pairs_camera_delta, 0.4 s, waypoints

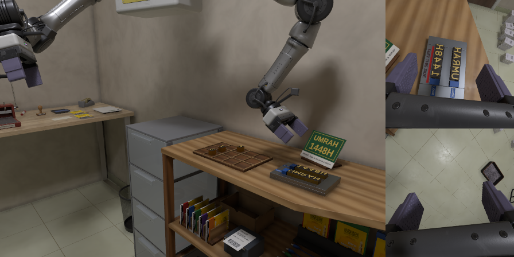R -440 -131 723, 30 95 5, 15 1 -99, 94. L 333 17 894, 57 70 -42, -72 18 -67, 94. Camera 1260, 0 -97 -26

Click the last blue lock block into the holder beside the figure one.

R: position x=+0 y=+0 z=+0 | L: position x=+0 y=-5 z=-3 rotation rx=+1.6 ry=-0.3 rz=+1.1
